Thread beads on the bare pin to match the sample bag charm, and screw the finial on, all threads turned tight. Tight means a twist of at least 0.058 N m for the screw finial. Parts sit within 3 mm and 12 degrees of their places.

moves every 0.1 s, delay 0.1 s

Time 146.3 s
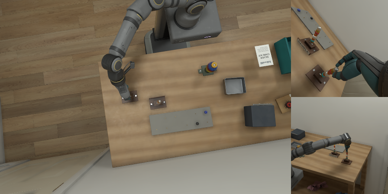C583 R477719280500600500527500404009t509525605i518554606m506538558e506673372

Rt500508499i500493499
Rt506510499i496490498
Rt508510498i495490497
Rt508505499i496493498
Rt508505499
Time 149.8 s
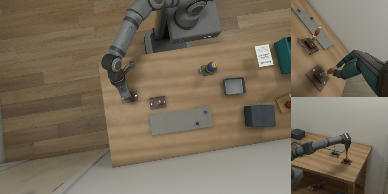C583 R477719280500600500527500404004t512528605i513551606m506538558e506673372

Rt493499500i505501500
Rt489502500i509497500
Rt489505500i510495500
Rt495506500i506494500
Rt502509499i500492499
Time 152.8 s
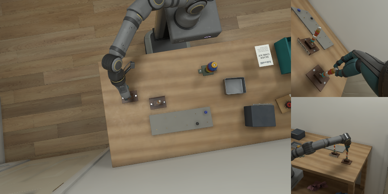C583 R478719280500600500527500404000t505532605i520547606m506538558e506673373

Rt508507498
Rt509507498i496493497
Rt509508497
Rt510509497
hold
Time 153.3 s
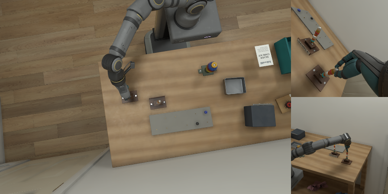C583 R478719280500600500527500404002t507529605i515548606m506538558e506673373

Rt506508498i500493498
Rt505502499i499499499
Rt504497500i498505500
Rt504496500i498505500
hold
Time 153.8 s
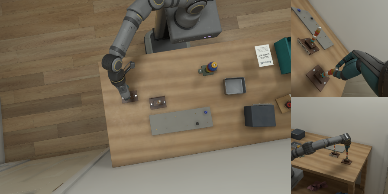C583 R478719280500600500527500404005t511527605i513551606m506538558e506673373

Ri500502500
Rt499499500
Rt499500500
Rt499500500m500500501
Rm500499503
hold
Rt500505500i500494500m499499503
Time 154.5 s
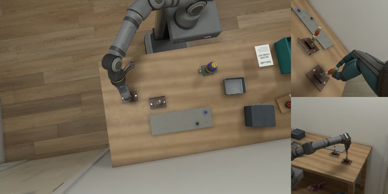C583 R477719280500600500527500404009t512524605i513554606m506537560e506673373

Rt501506500i501492500
Rt500506499i501492499
Rt500502499
Rt500507498i501492497m500500499
Rt501511497i502490497m501500497
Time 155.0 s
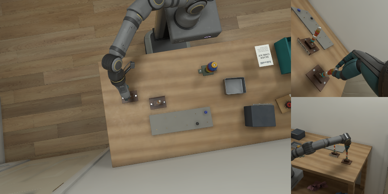C583 R477719280500600500527500404004t512526605i513549606m505537562e506673373

hold
Rm500500497
Rt501509497m500500497
Ri501490496
hold
Rm500500497
hold
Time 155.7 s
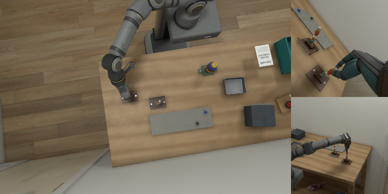C583 R477719280500600500527500404003t513527605i514549606m505537557e506673373

hold
Ri501491497m500500498
hold
hold
Rm500501499
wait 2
Rt501507498i501493498m500500501
Rt500498500i500502500m500499502
Rt500495500i501505500
Rt497496500i503504500m500500502
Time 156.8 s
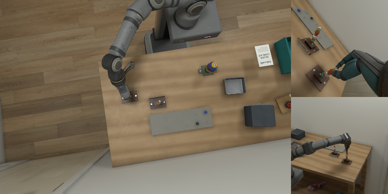C583 R477719280500600500527500404005t513526605i513550606m505537554e506673373

Rt493499500i507501500m500500502
Rt489503500i509497500m500500502
Rt490505500i508495500m500500502
Rt496507500i504494500
Rt503509499i498492498m500500501
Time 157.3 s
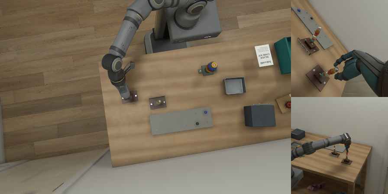C583 R477719280500600500527500404005t502526605i523549606m505537557e506673373

Rt508510499i495490497m500500501
Rt509506500
Rt508505499
Rt508505499i497494498m500500501
Ri496494497
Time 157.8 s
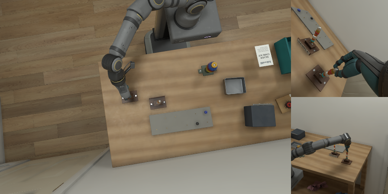C583 R478719280500600500527500404000t505531605i521545605m505537558e506673373

Rt508506498
Rt509507498i496493497
Ri496493497
Rt510508497
hold
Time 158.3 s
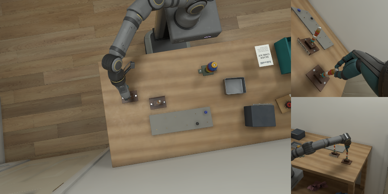C583 R478719280500600500527500404002t506528605i515547605m505537559e506673373

Rt507509497
Rt506505499i500497499
Rt504498500i499503500
Rt504495500i499506500
hold
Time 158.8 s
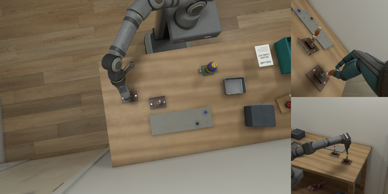C583 R478719280500600500527500404004t513526605i513549605m505537559e506673373

Rt500497500
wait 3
Rt499501500i500501500m500500502
hold
Ri500501500
Rt500499500i500504500
Rt500490502i500511502
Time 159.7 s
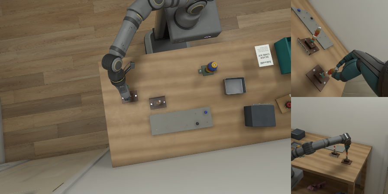C583 R478719280500600500527500404010t513523605i513554605m506537561e506673373

Rt500480501i499523501m500500501
Rt500475500i499525500
Rt500475497i500521497m500499501
Ri501513497
Ri501508498
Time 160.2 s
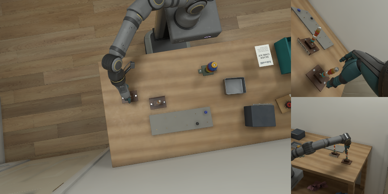C583 R478719280500600500527500404051t513496605i512583605m506537562e506673373

Rt500495499
hold
hold
R500503499t500508501i500497501
R500506498t500512497i500492500
R500508498t500512494i500489496
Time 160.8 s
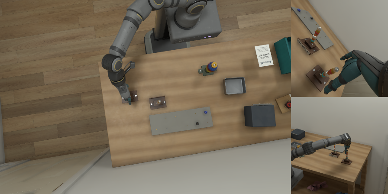C583 R477719280500600500527500404059t513490603i513588604m506536562e506673373

R500507498t500512488i500488491
Rt500504494i500491490
Rt500505494i500496494
R500500500t500501498i500499499
Rt500508498i500495501m500500499
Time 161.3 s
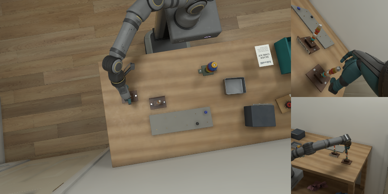C583 R477722280500600500527500404036t513506595i513572595m506536562e506674372

Rt500501498i500498497m499500500
Rt500506497i500494495
Rt501508498i501492496m500500501
Rt500505499i500496500m500500499
Rt501515496i502487496m501500498
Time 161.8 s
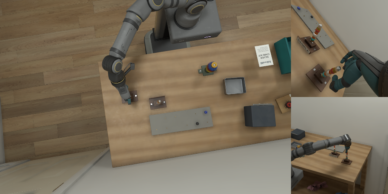C583 R477722280500600500527500404025t513513591i513566592m505536562e506674372

Rt500502500i500498500m500501500
Ri500499500m500500501
Rt500495501i500502501
Rt501498500i500502500
Rt501503500i501495500
